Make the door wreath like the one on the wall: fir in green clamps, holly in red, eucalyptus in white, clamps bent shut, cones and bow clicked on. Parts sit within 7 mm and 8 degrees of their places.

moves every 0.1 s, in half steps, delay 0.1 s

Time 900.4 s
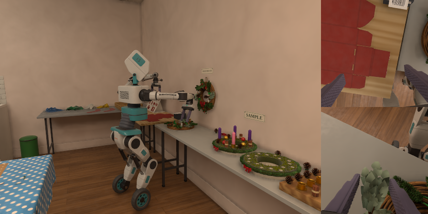C508 R554604745468590471437502577063e547537695 L485553865500600500564500423128e412504874

R442500624506556500500e507504548
R450500626508556499500e505502546
R463500631508554499500e504502552
R473500634508554501500
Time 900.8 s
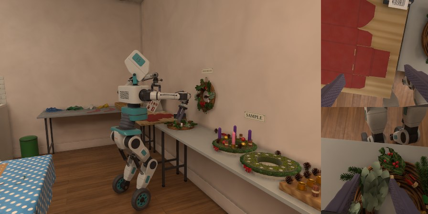C508 R542604771460591490473499596063e549538706 L485553865500600500564500423128e412504874

R487502635506554500500
R499502634506552500500
R505506632508548499500
R504512622508542499500
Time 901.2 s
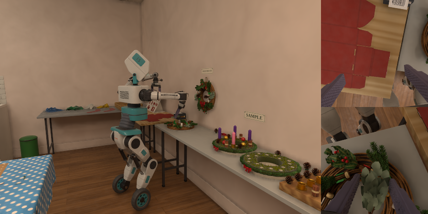C508 R538604801459591510512495599063e549539721 L485553865500600500564500423128e412504874

R500518588504528498500
R496522552502514498500
R498516522
R500506506
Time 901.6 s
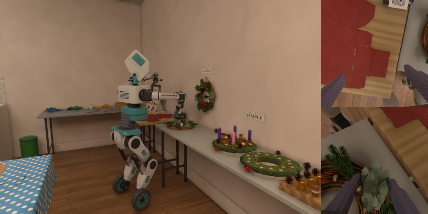C508 R537607820463591520533492594063e546541733 L485553866500600500564500423128e412504874

R502500500502500500500
hold
R500504500
R490516505497500508500
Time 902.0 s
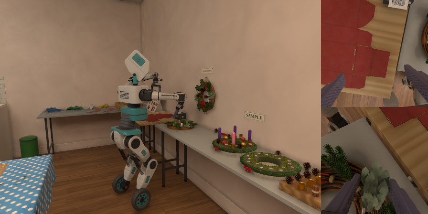C508 R537608821463590522534491594063e546542733 L485553865500600500564500423128e412504874

R480532507493500515500
R479544509493498515500
R482550507495498510500
R490546503498500506500
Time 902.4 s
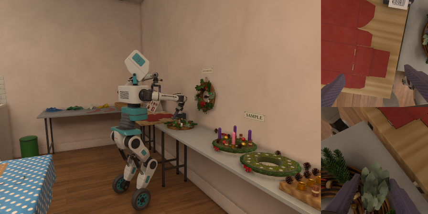C508 R534614822455588518533498594063e544546738 L485553865500600500564500423128e412504874

R496534500500500502510
R500516500500500500505
hold
hold
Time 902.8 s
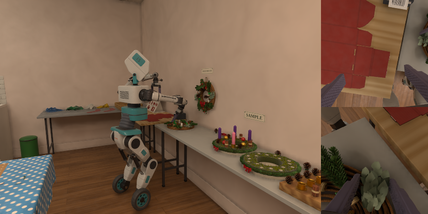C508 R533622823453587517533500594064e542550741 L485553865500600500564500423128e412504874

R500500500
hold
R502498500
R510482495500500498500
R522462493501500492491
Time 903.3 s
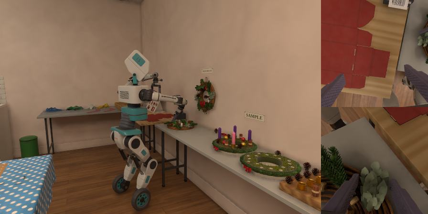C508 R533622823453587517533500594068e542550741 L485553865500600500564500423128e412504874

R535450486504502468500
R545446479504504442490
R548466469491508420490
R550494463476514405490
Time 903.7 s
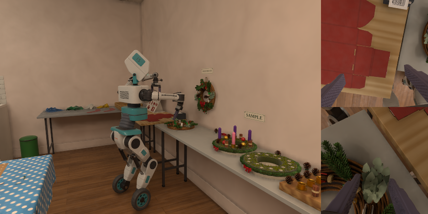C508 R538613821468593519533492594061e546540733 L485553866500600500564500423128e412504874

R548512467474516410490
R544518471479512427490
R541528477487508455500
R537540483493504478500
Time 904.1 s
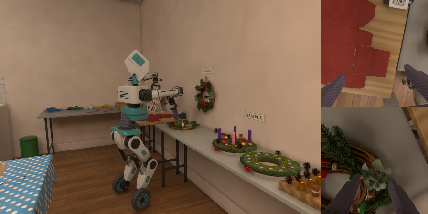C508 R547611815535593505533482593061e543528742 L484553866500600500564500423128e412504874

R529536488
hold
R512510493480502503500
R510506497459502513500
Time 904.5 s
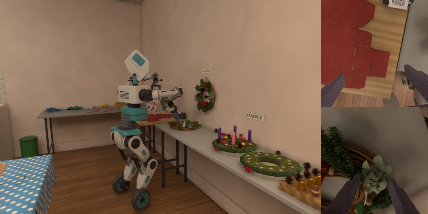C508 R551616814543590503532482593061e542531744 L485553865500600500564500423128e412504874

R506502500449502518500
R502502500459500513500
R500502500470498508500
R500502500476498508500
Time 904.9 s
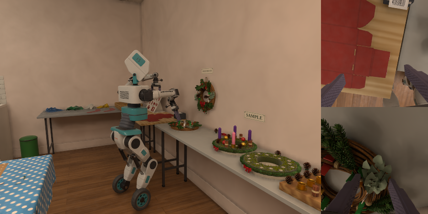C508 R552617814534590473534515593061e533534760 L485553866500600500564500423128e412504874

R500500502476500508500
R502500502476500508500
R502500502478500507500
R500500500486500505500
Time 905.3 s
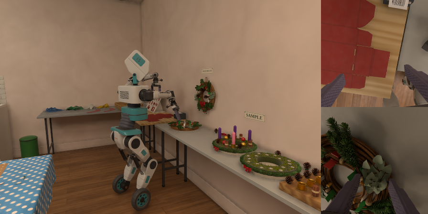C508 R552617814528586457532534589061e522540771 L485553865500600500564500423128e412504874

hold
hold
R502502502508504495508
R504500504515508489500
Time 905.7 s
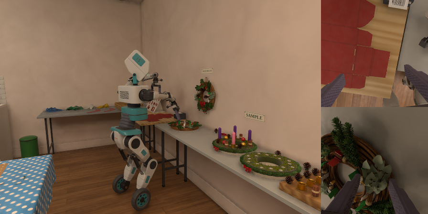C508 R552617814526584452531540586061e515543776 L485553865500600500564500423128e412504874

R506500504525512488500
R504498504529514488500
R506496504531516488500
R506496506531514488500
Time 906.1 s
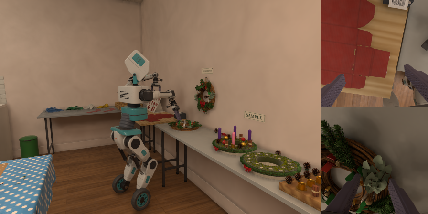C508 R553617815530588464540522589061e527537767 L485553865500600500564500423128e412504874

R504496506528512492500
R502496504520510495500
R500500502510506497500
hold
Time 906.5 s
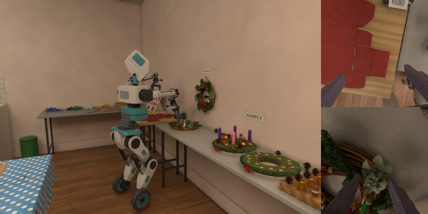C508 R554616816534592480549501587061e535533758 L485553865500600500564500423128e412504874

R500500500
R500500500500500500500
R500502500
R500512500502500504500
R500522498504500506510
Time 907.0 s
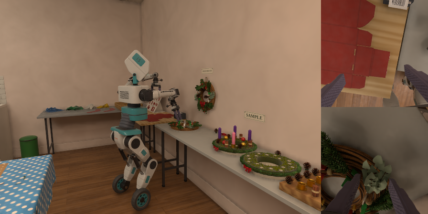C508 R554616816534592481550500586061e535533757 L485553865500600500564500423128e412504874

R500518500504498504509
R498508500
hold
hold
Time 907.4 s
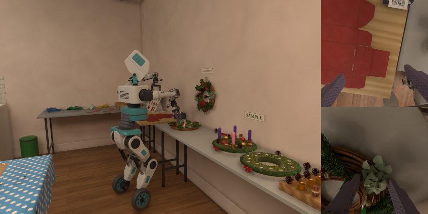C508 R554619816532593483550499587061e536535756 L485553865500600500564500423128e412504874

hold
hold
hold
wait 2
R500500500500500500496
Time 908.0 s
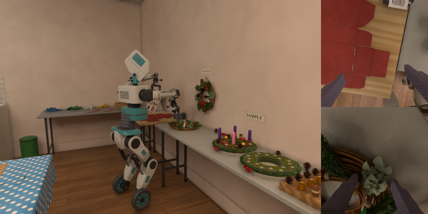C508 R553620816532593483550499587070e536535756 L485553865500600500564500423128e412504874

hold
R500500500500500500496
hold
R500500500500500500497
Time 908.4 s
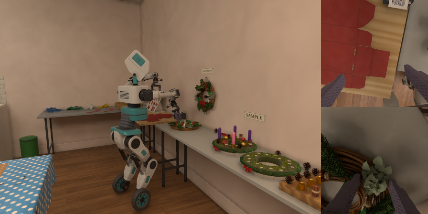C508 R553620816532593483550499587062e536535756 L485553865500600500564500423128e412504874

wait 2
R498500502
R496500502
R494500502
R496500502
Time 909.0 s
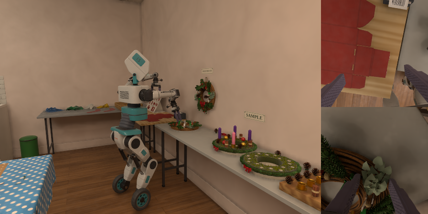C508 R553620817532593483550499587062e536535756 L485553865500600500564500423128e412504874

hold
hold
R500500500500500500509
hold
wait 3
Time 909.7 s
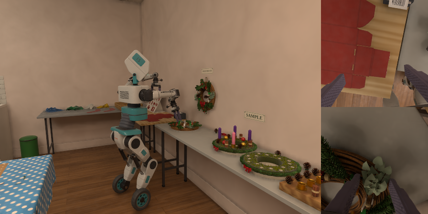C508 R553620817532593483550499587071e536535756 L485553865500600500564500423128e412504874

hold
R500498500
R500488500
R500474500500502504500
R502462498507502514500
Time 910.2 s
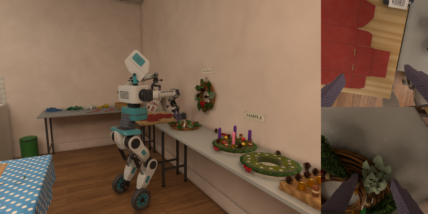C508 R553618817531593483550499587071e536534756 L485553865500600500564500423128e412504874

R506458496514500523500e525472458
R506464496514498523500e525482454
R504476498511500519500e518494467 Le502504502
R502490498505500512500
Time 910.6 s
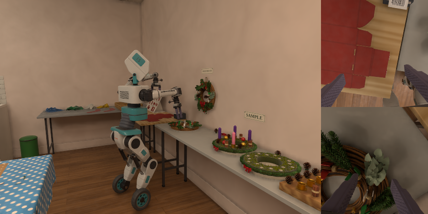C508 R553610816517598491550499587071e540530749 L485553865500600500564500423128e412504874

hold
R500500500500500500500
hold
R504502498500502498482
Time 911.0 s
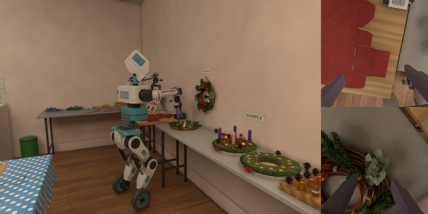C508 R553609816514599493550499587071e541530747 L485553865500600500564500423128e412505874

R515504483501504486500
R530506468500504472460
R545514453501504460460
R553522448501504458460
